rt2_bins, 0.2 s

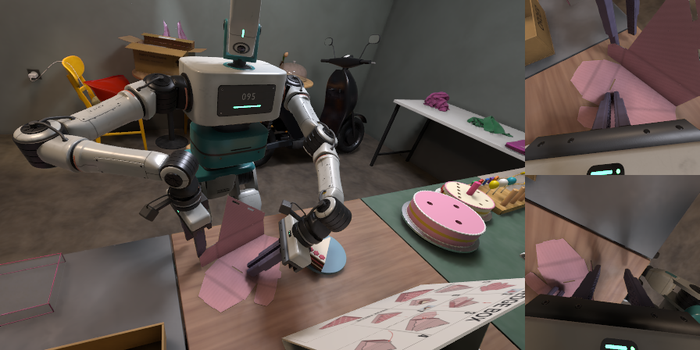R 382 -253 34, -6 14 -99, -99 -14 4, 56. L 507 -143 18, -30 -50 -81, -86 51 -1, 8. Base. Camera 822 -403 581, -67 50 -55, 52 84 14

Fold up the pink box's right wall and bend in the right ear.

0 144 127 127 132 118 126 144 128 128 128 128 128 128 237 128 128 128
